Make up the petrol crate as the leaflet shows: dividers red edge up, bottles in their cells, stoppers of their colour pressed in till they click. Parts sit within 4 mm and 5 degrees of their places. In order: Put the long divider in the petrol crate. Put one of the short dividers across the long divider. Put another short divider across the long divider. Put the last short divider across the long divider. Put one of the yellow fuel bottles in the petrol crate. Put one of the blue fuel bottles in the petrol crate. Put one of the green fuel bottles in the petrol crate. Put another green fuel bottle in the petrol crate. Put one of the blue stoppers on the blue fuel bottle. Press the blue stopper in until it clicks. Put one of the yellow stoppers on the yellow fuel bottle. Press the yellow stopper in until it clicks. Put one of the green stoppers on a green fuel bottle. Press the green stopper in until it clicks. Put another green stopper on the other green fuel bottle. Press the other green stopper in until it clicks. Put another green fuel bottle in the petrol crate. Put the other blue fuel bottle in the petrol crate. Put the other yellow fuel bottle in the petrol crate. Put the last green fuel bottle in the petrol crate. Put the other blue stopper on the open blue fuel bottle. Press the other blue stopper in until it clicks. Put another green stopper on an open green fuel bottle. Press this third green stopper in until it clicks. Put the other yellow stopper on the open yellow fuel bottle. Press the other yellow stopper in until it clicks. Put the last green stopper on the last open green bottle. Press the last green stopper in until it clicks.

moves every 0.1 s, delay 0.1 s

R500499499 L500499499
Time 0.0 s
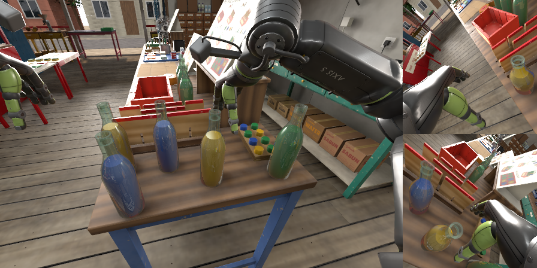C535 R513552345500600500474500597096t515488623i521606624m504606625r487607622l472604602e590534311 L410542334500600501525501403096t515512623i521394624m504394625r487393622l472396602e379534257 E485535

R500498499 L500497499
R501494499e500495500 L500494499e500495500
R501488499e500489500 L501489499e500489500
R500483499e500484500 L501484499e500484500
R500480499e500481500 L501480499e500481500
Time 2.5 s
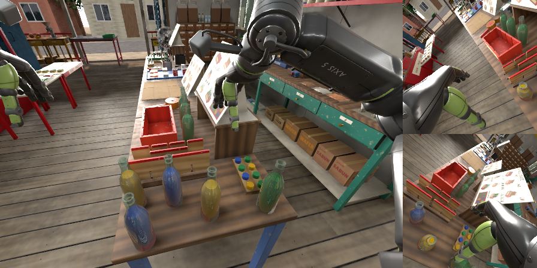C535 R513550344500600499474500597096t515488623i521606624m504606625r487607622l472604602e590533311 L410540334500600500525500403096t515512623i521394624m504394625r487393622l472396602e379534257 E485535

R501481498e501480500 L501480499e499480500
R500485498e501483500 L501485498e499483499
R500490499e500489500 L500490498e499489499
hold
hold
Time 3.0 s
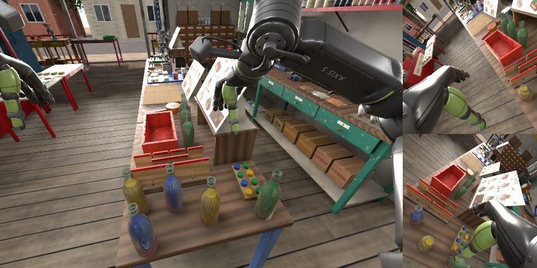C535 R513552344500600500474500597096t515488623i521606624m504606625r487607622l472604602e591534311 L410542333500600500525501403096t515512623i521394624m504394625r487393622l472396602e379534256 E485535

hold
hold
hold
L501498499
B500504499
B500512496
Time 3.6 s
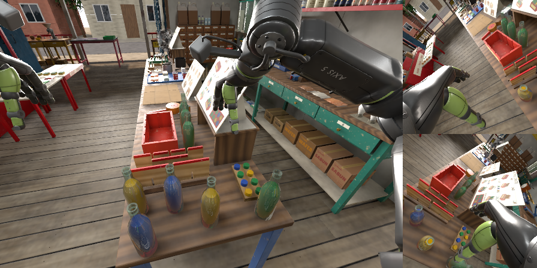C535 R513552344500600499474500597096t515488623i521606624m504606625r487607622l472604602e590534311 L410541334500600500525500403096t515512623i521394624m504394625r487393622l472396602e378534256 E485535

B501522492
B502530489
B502539487
B502546484
B502551482
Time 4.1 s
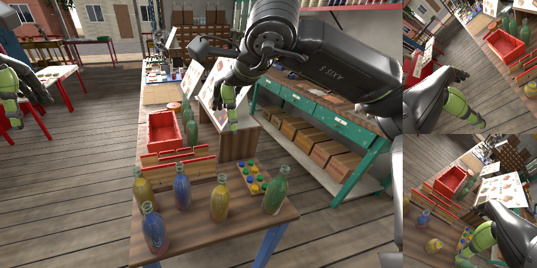C535 R512552344500600499474500597096t515488623i521606624m504606625r487607622l472604602e589534311 L410541333500600500525500403096t515512623i521394624m504394625r487393622l472396602e378534256 E485535

B503555481
B503558480
B503559479
B503559480
B503557480
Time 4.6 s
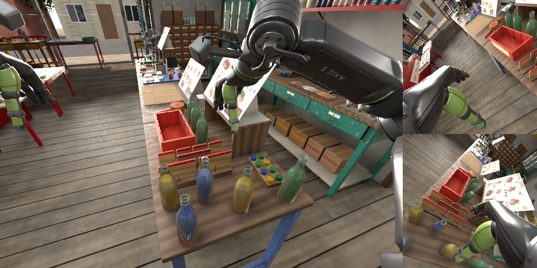C535 R513552344500600500474500597096t515488623i521606624m504606625r487607622l472604602e591534311 L411541334500600500525501403096t515512623i521394624m504394625r487393622l472396602e379534257 E485535

B503555481
B502551482
B502546484
B502538487
B501530490
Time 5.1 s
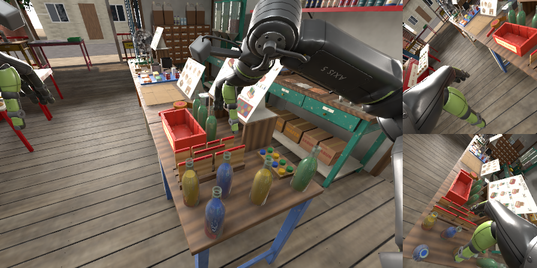C535 R514551344500600500474500597096t515488623i521606624m504606625r487607622l472604602e592534311 L411542334500600501525501403096t515512623i521394624m504394625r487393622l472396602e380534257 E485535

B501521492
B501512495
B501505497
B503506492
B507514481
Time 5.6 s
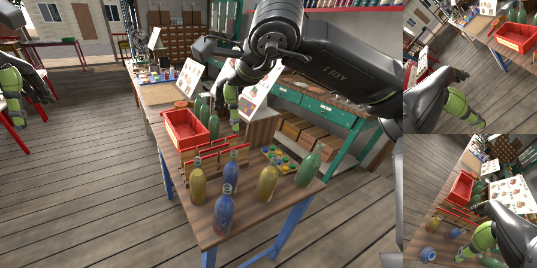C535 R514552344499600499474500597096t515488623i521606624m504606625r487607622l472604602e590534311 L411541334500600501525501403096t515512623i521394624m504394625r487393622l472396602e379534257 E485535

B511524469
B515532459
B519538450
B523544441
B526549434
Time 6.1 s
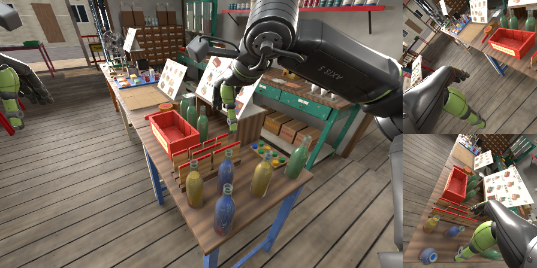C535 R513552345500600500474500597096t515488623i521606624m504606625r487607622l472604602e590534312 L410542334500600501525501403096t515512623i521394624m504394625r487393622l472396602e379534257 E485535

B528553429
B530555425
B531557422
B531558422
B530557424
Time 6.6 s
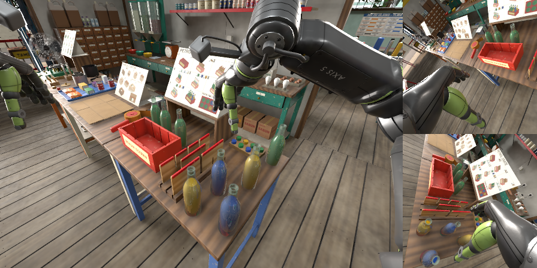C535 R513552345500600499474500597096t515488623i521606624m504606625r487607622l472604602e591534311 L411542334500600500525500403096t515512623i521394624m504394625r487393622l472396602e379534257 E485535

B529555426
B527550432
R504499499 B524546438
B521540446
B518534454
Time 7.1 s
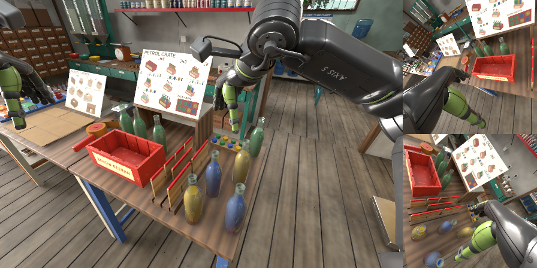C535 R514552344500600499474501597096t515488623i521606624m504606625r487607622l472604602e592534311 L411542334500600500525500403096t515512623i521394624m504394625r487393622l472396602e380534257 E485535

B513527464
B509519475
B505511486
B502505494
B504508493
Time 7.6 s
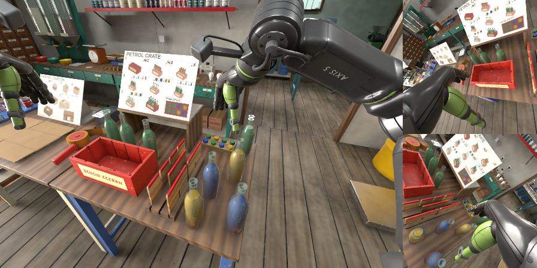C535 R514551344500600500474500597096t515488623i521606624m504606625r487607622l472604602e592534310 L411541333500600500525500403096t515512623i521394624m504394625r487393622l472396602e380534256 E485535

B511516487
B518526478
B523535471
B528543465
B531548461
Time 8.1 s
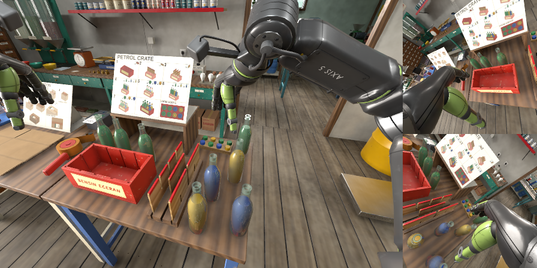C535 R512552345500600499474500597096t515488623i521606624m504606625r487607622l472604602e589534312 L409542334500600500525500403096t515512623i521394624m504394625r487393622l472396602e378534256 E485535

B535552456
B536553454
B537554454
B536553455
B534550457
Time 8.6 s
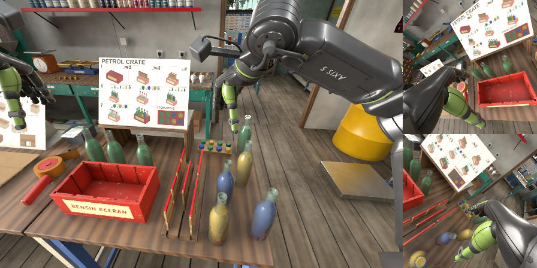C535 R513552345500600499474500597096t515488623i521606624m504606625r487607622l472604602e591534311 L411542334500600500525500403096t515512623i521394624m504394625r487393622l472396602e379534257 E485535

B531546461
B527541466
B522534472
B516525479
B510516486
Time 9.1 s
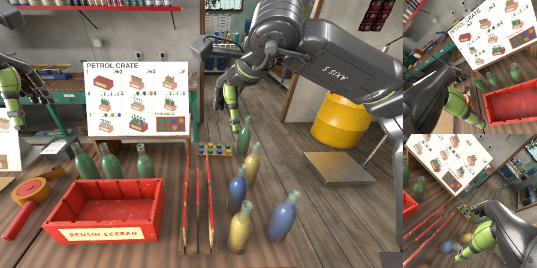C535 R514552344500600499474501597096t515488623i521606624m504606625r487607622l472604602e593534310 L411542333500600500525500403096t515512623i521394624m504394625r487393622l472396602e381534256 E485535

B505507494
B507505498
B515509497
B527516493
B537522491
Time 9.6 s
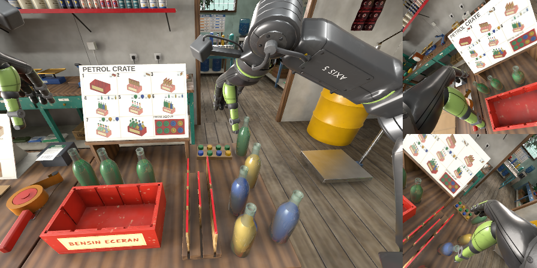C535 R513551345499600500474500597096t515488623i521606624m504606625r487607622l472604602e588534313 L410540334499600501525501403096t515512623i521394624m504394625r487393622l472396602e376534259 E485535

B543526490
B545528490
B544526490
B538523491
B528517493
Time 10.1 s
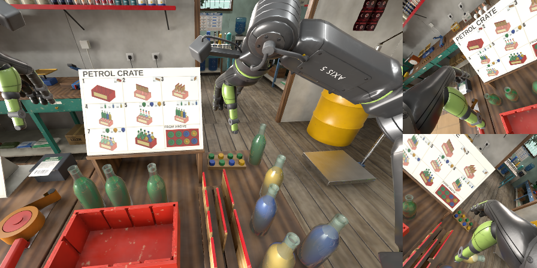C535 R514552344500600499474501597096t515488623i521606624m504606625r487607622l472604602e592534309 L411542333500600500525500403096t515512623i521394624m504394625r487393622l472396602e380534255 E485535

B517510495
hold
hold
hold
hold
